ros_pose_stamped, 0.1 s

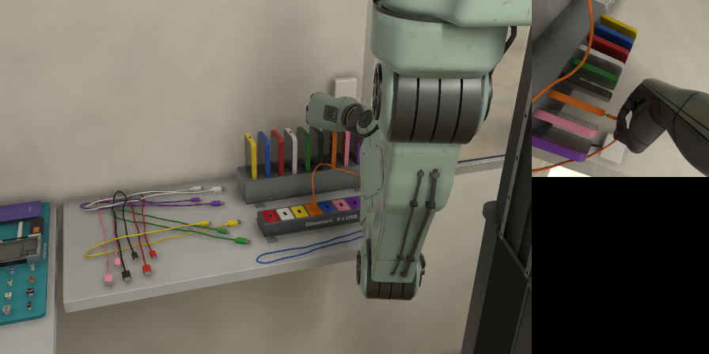R 96 -725 1044, -24 -94 -25, 96 -27 9, 0, tips 21 50 129, 25 63 131, 8 54 75, -14 51 67. Camera 285 672 1612, -2 -88 -47, -100 2 -1
pose: {position: {x: 0.0957, y: -0.7253, z: 1.0435}, orientation: {x: 0.645, y: 0.455, z: -0.467, w: 0.398}}
gripper: {position: 0.0000}
thumb: {thumb_x: 0.0215, thumb_y: 0.0497, thumb_z: 0.1289}
index: {index_x: 0.0250, index_y: 0.0626, index_z: 0.1314}
middle: {middle_x: 0.0081, middle_y: 0.0540, middle_z: 0.0752}
ring: {ring_x: -0.0136, ring_y: 0.0515, ring_z: 0.0675}

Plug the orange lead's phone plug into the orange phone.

pose: {position: {x: 0.0951, y: -0.7265, z: 1.0504}, orientation: {x: 0.653, y: 0.461, z: -0.457, w: 0.390}}
thumb: {thumb_x: 0.0270, thumb_y: 0.0757, thumb_z: 0.1099}
index: {index_x: 0.0315, index_y: 0.0371, index_z: 0.1104}
middle: {middle_x: 0.0081, middle_y: 0.0542, middle_z: 0.0746}
ring: {ring_x: -0.0137, ring_y: 0.0519, ring_z: 0.0665}
